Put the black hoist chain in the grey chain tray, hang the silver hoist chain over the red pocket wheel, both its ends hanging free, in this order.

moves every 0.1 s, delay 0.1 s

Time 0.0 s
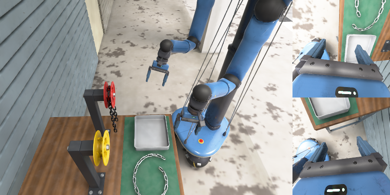C545 R516693468473589464404476512094e584665544 L551694381483597485402484510094e616664440

hold
L498499501499501500500
L495499503499502501496
L489498506497505502500
L482497509495509503492
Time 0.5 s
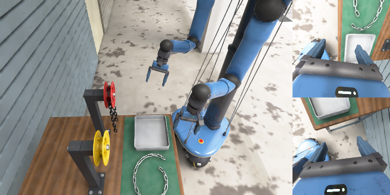C545 R516693468473589464404476512094e584665544 L549693382482597484402483512094e616664440

L477497512493511504500
L473497514492513505488
L471496515491514505500
L471496516491514505496
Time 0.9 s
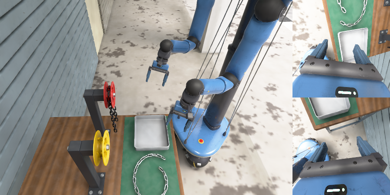C545 R516693468473589464404476512094e584665544 L538692387472593478407480532081e616665443

L471496516491514505500
L471496515491513505496
L470495515490513505500
L469495515490513505495
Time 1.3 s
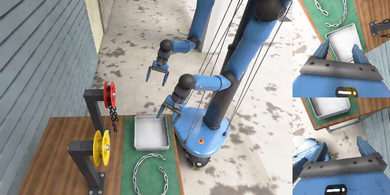C545 R516693468473589464404476512094e584665544 L525690394461587471418480553074e615665446

L468495516491511505500
L465495518492510505493
L461494520492508505500
L458494522493505505493
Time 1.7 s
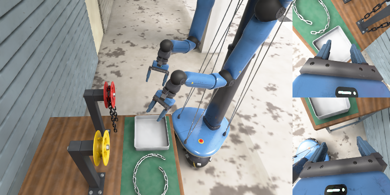C545 R516693468473589464404476512094e584665544 L510688401450580467429484569062e612664447

L456494523494504505500
L454493523495504505495
L454494520495503505500
L456496516495503505500
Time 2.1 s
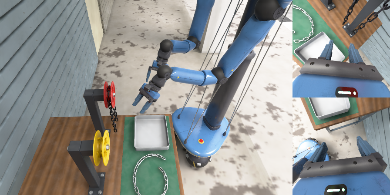C545 R516693468473589464404476512094e584665544 L489685411442573463435486574050e601661448

L461499509497502504500
L467502501498501502500
L477503496499501501500
L487503494
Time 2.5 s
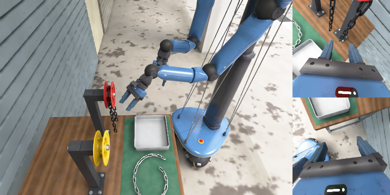C545 R516693468473589464404476512094e584665544 L473686414438568461437487577050e589655449

L494502495
hold
hold
hold
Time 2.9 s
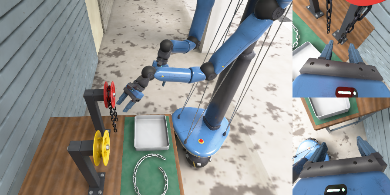C545 R516693468473589464404476512094e584665544 L470686412438568462438486577050e585653448

L499500499500500500496
L495502497
L491503494500500500493
L485505491
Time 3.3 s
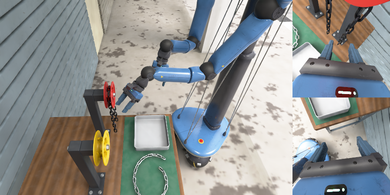C545 R516693468473589464404476512094e584665544 L469687412438568462438487577050e584653447

L482507489
L484505490
L489504493
L494501497
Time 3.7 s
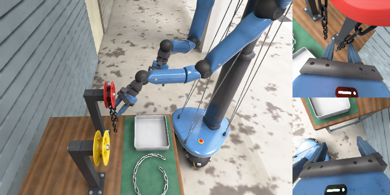C545 R516693468473589464404476512094e584665544 L461690407438568462438487577043e577648445

hold
L501499500500500501497
hold
L500500500500500500500
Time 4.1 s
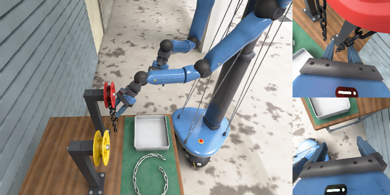C545 R516693468473589464404476512094e584665544 L461690407437568462438486577043e576646444

L499500500500500500461
hold
hold
L501499500
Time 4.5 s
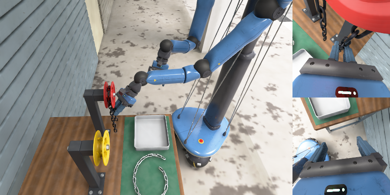C545 R516693468473589464404476512094e584665544 L460690406437568462438486577019e576646444

hold
hold
hold
hold
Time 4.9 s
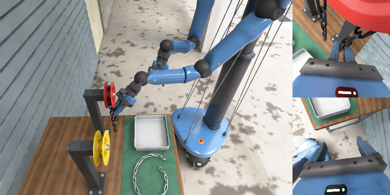C545 R516693468473589464404476512094e584665544 L461690406437568462438486577019e576646444

hold
L500496504
L500492508500501500500
L500486513501503500500
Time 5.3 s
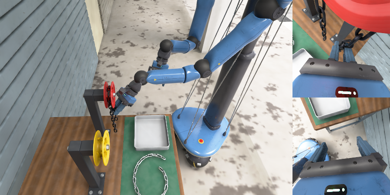C545 R516693468473589464404476512094e584665544 L460689408437568462438486577019e576646444

L500480519502504500500
L499473524501504500500
L499467526501505499500
L500461522500504498500
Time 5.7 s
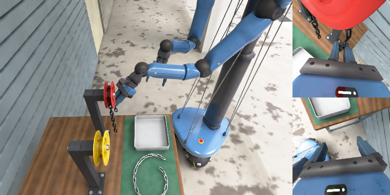C545 R516693468473589464404476512094e584665544 L460679416435569467443485580019e577648447

L500457517499503496500
L500453510498503494500
L499448505497502493500
L500446502497501492500
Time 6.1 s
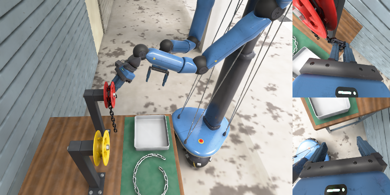C545 R516693468473589464404476512094e584665544 L460659423438572469446490584018e573644449

L500446500497501493500
L500446496497501495500
L501447492497501497500
L501448487497501500500
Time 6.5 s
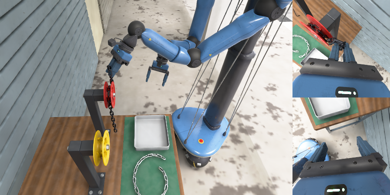C545 R516693468473589464404476512094e584665544 L460636422444576467447499585018e562633449

L501451482498501502500
L501457478499500502500
L501465474
L501474471502499499500
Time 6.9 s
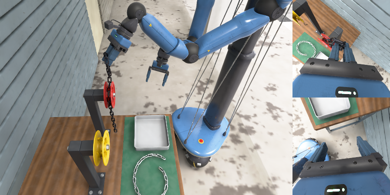C545 R516693468473589464404476512094e584665544 L460615414443574465448500585018e556624444

L501481469504499498500
L501485472503499497500
L502489477503499497500
L502492485502500498500
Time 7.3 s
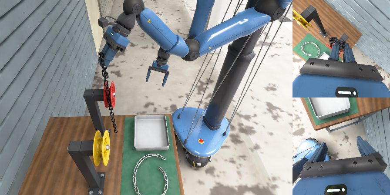C545 R516693468473589464404476512094e584665544 L461608401447578468446498584018e552614436

L501494491501500499500
L501497497
hold
hold
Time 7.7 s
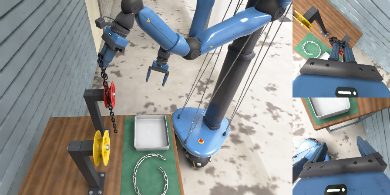C545 R516693468473589464404476512094e584665544 L461607397448580470446497584018e551610432

hold
hold
L501498500
hold
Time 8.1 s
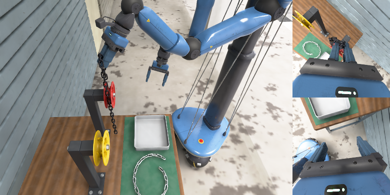C545 R516693468473589464404476512094e584665544 L461607397448580470446497584018e551610432

hold
L501498501
hold
hold
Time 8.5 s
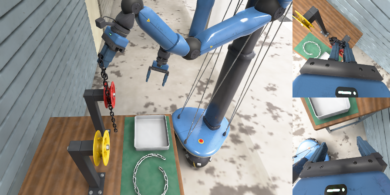C545 R516693468473589464404476512094e584665544 L461607397448580470446497584018e551610432

hold
hold
hold
hold
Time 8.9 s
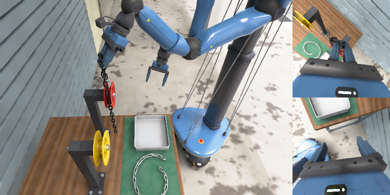C545 R516693468473589464404476512094e584665544 L461607397448580470446497584018e551610432

hold
L501498498
L502498496
L503499493500499500500
L504499489500498500500
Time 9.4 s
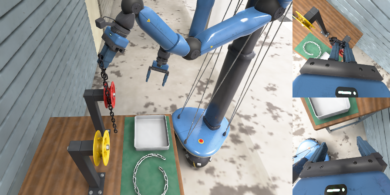C545 R516693468473589464404476512094e584665544 L461606396448580470446497584018e551610431

L505498484500498501500
L507498480501497501500
L509499478501497501500
L511499479501497501500
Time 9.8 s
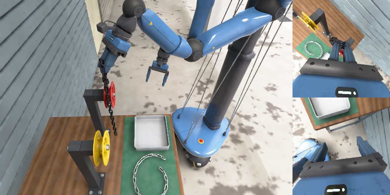C545 R516693468473589464404476512094e584665544 L464607388449580469443495582018e552610428

L514499482500497502500
L517499487499497502500
L521499494499497502500
L524499502499498503500
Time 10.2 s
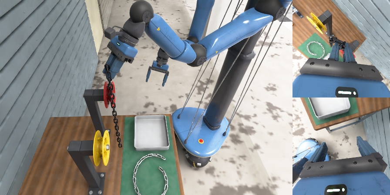C545 R516693468473589464404476512094e584665544 L470607381448579467439493579018e556613424

L527500511497498504500
L529500519496498504500
L530502528496499503500
L530505534496500503500
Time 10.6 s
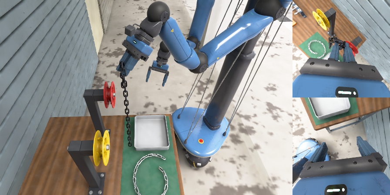C545 R516693468473589464404476512094e584665544 L482607387444574462438492578018e561624426

L528510536496500502500
L525516536497501500500
L522522533498501499500
L518526529498501498500
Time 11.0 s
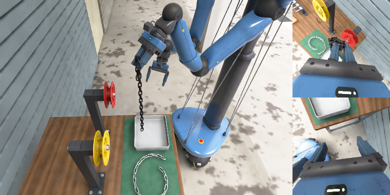C545 R516693468473589464404476512094e584665544 L494613402442570459438495579018e568638436

L514531522499501497500
L511536514500501497500
L507541506501501496500
L503544499502501495500
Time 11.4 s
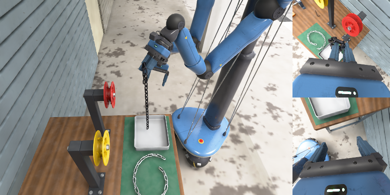C545 R516693468473589464404476512094e584665544 L500628410444572459439498579018e578648444

L501547493503501494500
L501549489503502494500
L502549486503501495500
L504547486502500496500
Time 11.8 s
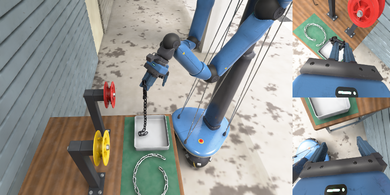C545 R516693468473589464404476512094e584665544 L500650407450579464441500581018e587654444

L508546486501501497500
L511545485501501499500
L513544487
L515544489500499500500
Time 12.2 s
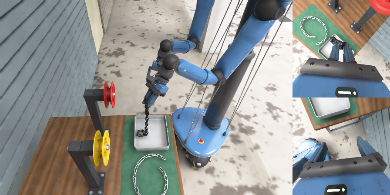C545 R516693468473589464404476512094e584665544 L504671400453582466441500581018e597659443

L516545493
L516544497499500500500
L517544503
L517544508
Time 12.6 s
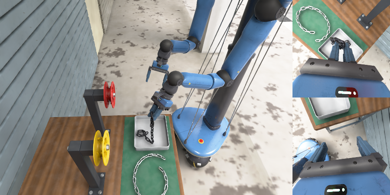C545 R516693468473589464404476512094e584665544 L510691398453582466441500581018e608663446

L516542511499501501500
L514540513
L512536513500501500500
L509531513
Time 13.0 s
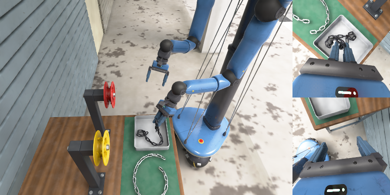C545 R516693468473589464404476512094e584665544 L517710403453581466442500581018e619666450

L506526513500501500500
L504524514501502499500
L502518512
L502513509
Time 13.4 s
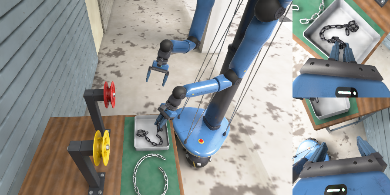C545 R516693468473589464404476512094e584665544 L519722408453582467444500583018e623666452

L501509506
L501506504
hold
hold
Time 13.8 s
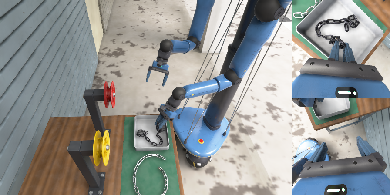C545 R516693468473589464404476512094e584665544 L520726411453582467444500583018e623666452

hold
hold
L500500500500500500524
hold
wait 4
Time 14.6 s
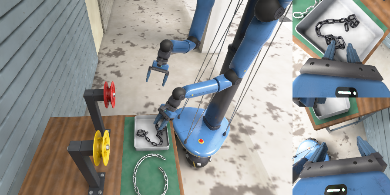C545 R516693468473589464404476512094e584665544 L520726411453582467444500583042e623666452

hold
hold
hold
L501494501
L502487501
